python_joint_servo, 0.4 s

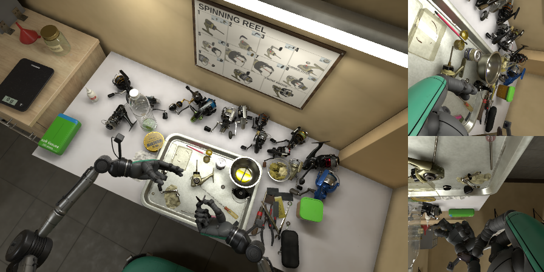R joints 39 54 -46 113 125 -34 145, 504 -30 173, 55 77 34, -33 57 -75, 1, tips 18 34 107, 20 55 108, 7 45 63, -10 43 56, -22 42 51. L joints 37 42 -26 93 111 -61 72, 541 90 172, -17 -97 19, -61 25 75, 96, tips 15 11 123, 24 -104 125, 6 -105 126, -10 -40 66, -22 -39 60. Torso joints 199. Base. Camera 399 -78 1039, 34 12 -93, 35 -94 0
right.servo_j([0.678, 0.949, -0.797, 1.971, 2.186, -0.591, 2.527])
right.gripper.move(0.001)
right.move_thumb(0.018, 0.034, 0.107)
right.move_index(0.020, 0.055, 0.108)
right.move_middle(0.007, 0.045, 0.063)
right.move_ring(-0.010, 0.043, 0.056)
right.move_little(-0.022, 0.042, 0.051)
left.servo_j([0.652, 0.728, -0.455, 1.628, 1.935, -1.058, 1.261])
left.gripper.move(0.096)
left.move_thumb(0.015, 0.011, 0.123)
left.move_index(0.024, -0.104, 0.125)
left.move_middle(0.006, -0.105, 0.126)
left.move_ring(-0.010, -0.040, 0.066)
left.move_little(-0.022, -0.039, 0.060)
torso.move(0.199)
base.move(0.000, 0.000, 0.000)

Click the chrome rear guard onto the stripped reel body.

right.servo_j([0.688, 1.074, -0.759, 1.980, 2.134, -0.752, 2.366])
right.gripper.move(0.000)
right.move_thumb(0.018, 0.039, 0.103)
right.move_index(0.020, 0.049, 0.105)
left.servo_j([0.831, 0.620, -0.530, 1.431, 1.872, -1.233, 0.962])
left.move_middle(0.006, -0.104, 0.126)
left.move_ring(-0.010, -0.041, 0.065)
left.move_little(-0.021, -0.039, 0.059)
